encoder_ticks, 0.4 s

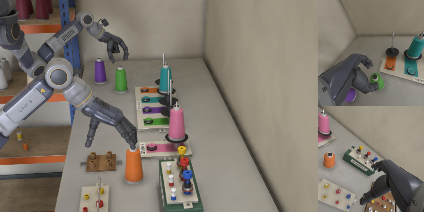R joints 74 65 -52 100 60 -92 7, 478 -405 1087, 0 0 -100, 100 -1 0, 96, tips 15 -12 123, 21 106 124, 4 106 125, -13 107 122, -28 104 102. L joints 74 49 -37 80 42 -79 18, 497 548 1001, 22 -27 -94, -77 -64 0, 54, tips 15 -12 124, 24 -81 125, 7 -82 125, -10 -40 66, -21 -39 60. Torso joints 621. Base. Camera 530 -1515 1693, 6 91 -41, 100 -8 -1
2893,2785,1455,3185,2736,1005,2127,96,15,-12,123,21,106,124,4,106,125,-13,107,122,-28,104,102,2887,2604,1622,2964,2524,1155,2252,54,15,-12,124,24,-81,125,7,-82,125,-10,-40,66,-21,-39,60,621,0,0,2048

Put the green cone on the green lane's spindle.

2893,2786,1455,3184,2736,1005,2127,96,15,-12,123,21,106,124,4,106,125,-13,107,122,-28,104,102,2899,2569,1597,2954,2511,1204,2234,54,15,-12,124,24,-81,125,7,-82,125,-10,-40,66,-21,-39,60,621,0,0,2048
